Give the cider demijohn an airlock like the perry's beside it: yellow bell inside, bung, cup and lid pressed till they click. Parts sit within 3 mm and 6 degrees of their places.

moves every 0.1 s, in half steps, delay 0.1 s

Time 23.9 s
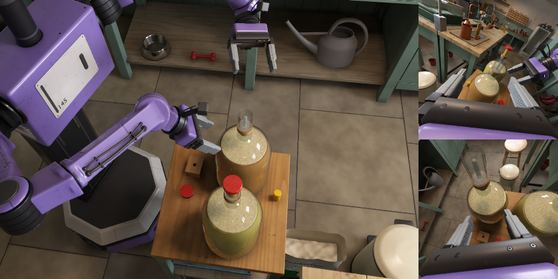C559 R494728385560578515525499403069e399678318 L528704424507530405402483487094e468688536

R424628472500476502500 L546540476522522488500
R428628472500478502500 L546540478522522486500
R432632474500478500500 L546542478522522486500
R436634476500478500500 L546540478522524486500
R444638480502478500500 L546540478522524486500
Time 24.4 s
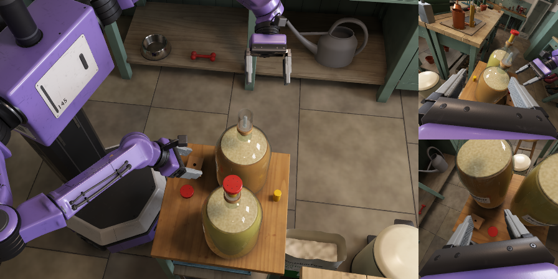C559 R480753379557579524540499408069e388690310 L537712419495544410400492501094e478685523

R452638482500478502500e470564488 L546538480522524488500
R468626490500482502500 L542536482520520488500
R484606498500484502500 L534530486516516490500
R494570502 L522518490
L512510496506506496500
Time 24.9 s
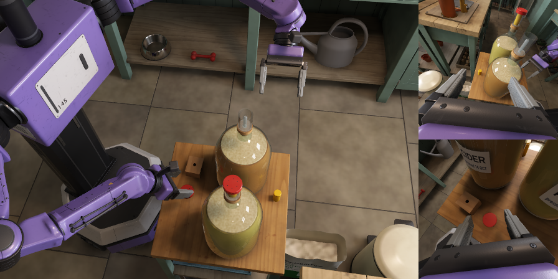C559 R472778377552579532552500414069e386701310 L545719415487556418401499516094e485685509

hold
hold
hold
hold
hold
R502500502 L500500502500498500500
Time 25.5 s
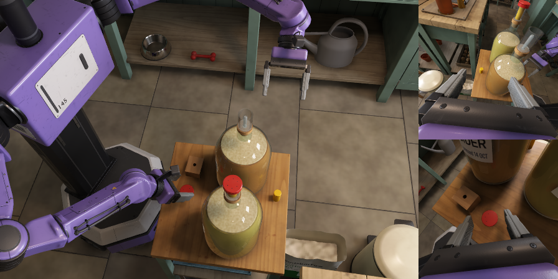C559 R472781377552579533553500415069e386701310 L546720415486557419402500517094e485685507

L500498504 B500500498
R502500504500498500500 L498500506 B501500496
R500500506 L498500508e496506510 B501500493
R500500508 L498500510e494510514 B502500492
R500500510500498500500 L498500516500498500500e494508518 B502500491
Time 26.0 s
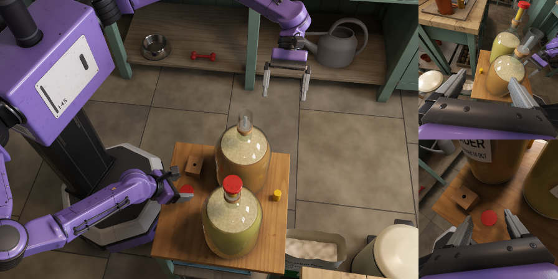C559 R472781376552579532552500415069e385702310 L546720413485557420402500518094e486685507

R502498514500496500500 L498498524500496500500 B502500490
R504500518500496500500 L498500530 B502500488
R504498520500494500500 L498498534500494500500 B502500486
R506500524500494500500 L498500538500494500500 B503500485
R508500526500494500500 L498500542500494500500 B503500483
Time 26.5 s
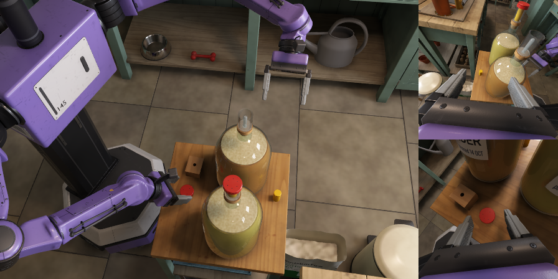C559 R471781374553579531551500414069e383702310 L546720410484557420402500519094e488685506

R508500530500494500500 L498500548500494500500 B503500482
R510500532500492500500 L500500554500492500500 B503500481
R510498536500490498500 L498498560500490500500 B504500481
R512500538500490498500 L500500564500490500500 B504500480
R514500542500490500500 L500502568500490500500 B504500478
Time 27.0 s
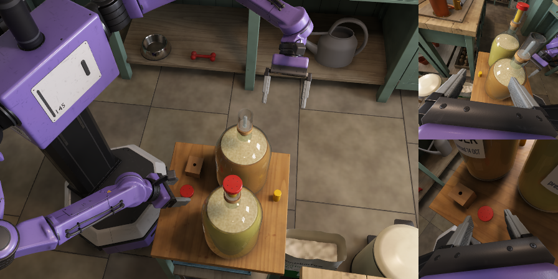C559 R470781373553579531550500413069e380702310 L545720408483557420402500521094e491686507

R514500544500490500500 L500500570500490502500 B504500477
R514498544500488500500 L498498574500490502500 B505500477
R514500546500488500500 L500500576500490500500 B505500477
R516500548500488500500 L500500580500488500500 B504500476
R516500550500488500500 L500502582500488500500 B504500475
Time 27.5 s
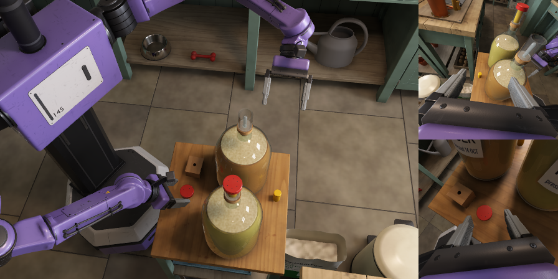C559 R470781372554579530549500413069e378702311 L545720406482557420402500522094e493687507

R516498550500488500500 L500500584500488500500 B505500475
R516498550500488500500 L500498584500488500500 B505500475
R518500552500486500500 L502500584500488500500 B505500475
R518500552500486500500 L500500586500488500500 B505500474
R518500554500486500500 L500500588500486500500 B505500475
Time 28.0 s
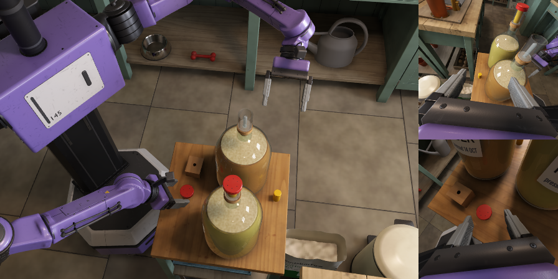C559 R469781372554579530548500412069e377702313 L545720406482557420403500522094e494691507

R518500552500486500500 L500500586500486500500 B504500475
R518500552500486500500 L500500586500486500500 B504500476
R518500552500486500500 L500500586500488502500 B504500476
R518500552500488500500 L502500586502488502500e454520548 B504500477
R518500550500488500500 L502500584502488500500e454516546 B504500478
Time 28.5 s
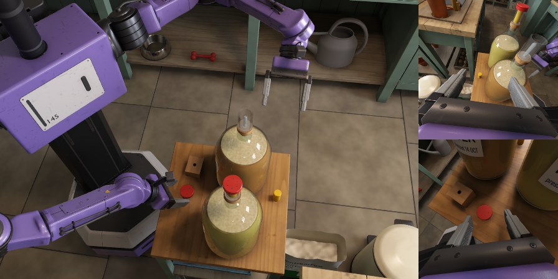C559 R469781372553579530549500413069e375703315 L545720406482557420402500522094e493696506

R518500550500488500500 L502500582500488500500 B504500479
R518498548500488500500 L500500580500488500500 B504500479
R516498546500488498500 L502500576500488500500 B504500480
R516498542500488500500 L500500572500490500500 B504500481
R516500540500488500500 L502500570500490500500 B503500483
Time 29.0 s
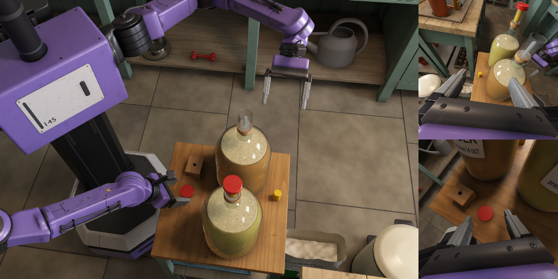C559 R470781373553579530549500413069e375703318 L546720408483557420402500521094e491700505

R516500540500490500500 L502500566500490500500 B503500484
R514500538500490500500 L500500564500490500500 B503500485
R512500536500492500500 L500498558500492500500 B503500487
R512500530500492500500 L500500552502492500500 B502500488
R510498530502492500500 L500500548502492500500 B502500490
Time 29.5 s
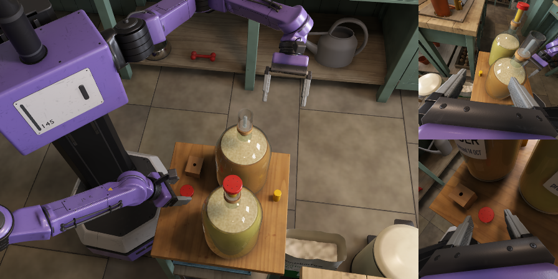C559 R471781374553579531551500414069e375704320 L546720410484557419402500520094e488702504

R510498526500492498500 L500500544 B502500491
R508498524 L500500540500494500500 B501500493
R508500518500496500500 L502500532 B501500494
R506500516500496500500 L500498528500496500500 B501500496
R506500514 L500498522500496500500
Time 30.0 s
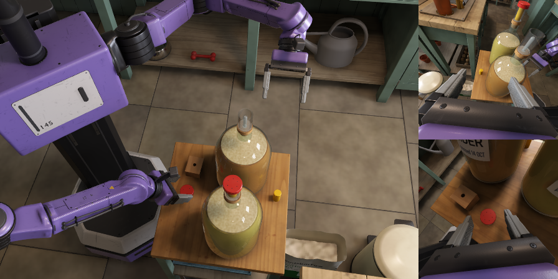C559 R472781376553579532552500414069e375704321 L546720413485557419402501518094e486703504

R504500510500496500500 L500500518e488512506
R504500508 L500500514e492508504
L500500510500498502500e494510502
R502500504 Le496502502
hold
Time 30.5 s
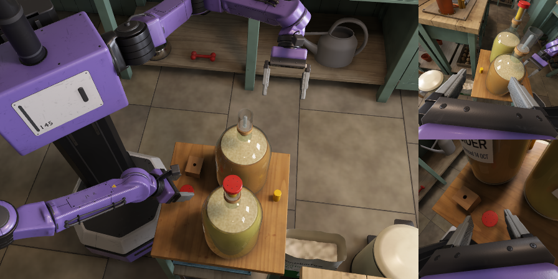C559 R473781377552579532553500415069e376704322 L546720416486557419401500517094e485704505

L500500502500500500500
hold
hold
hold
hold
L502518482502506500460
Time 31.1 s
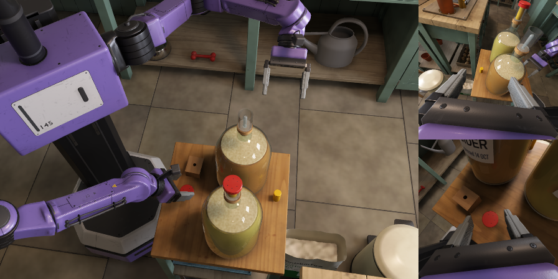C559 R473781378552579533553500415069e377704322 L546720416486557419401500517094e484704505

L506540464502514498460
L516566438504524498474
L528584422506532496500
L538594410508538496500
L541598406508540494500
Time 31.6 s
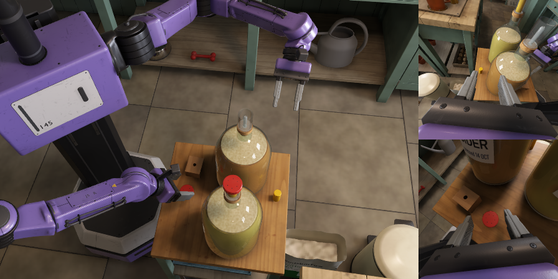C559 R473781378552579533553500415069e377704322 L549730407476559423404500530047e496701496

L533598402508540494500
L523598400508540494500
L507602400508538494500
L491604400508538494500
L475610406508540494500
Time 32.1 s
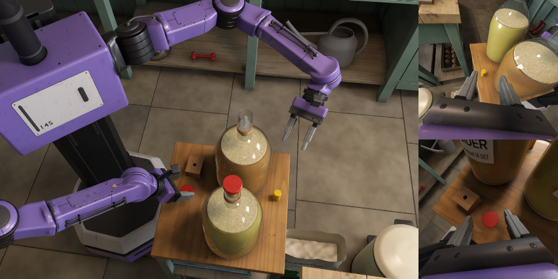C559 R473781378552579532553500415069e377704322 L554749387458564435416501555047e513693469

L464610412508540494500
L458604430506534494500
L460590448504528496500
L472560470502518498500
hold
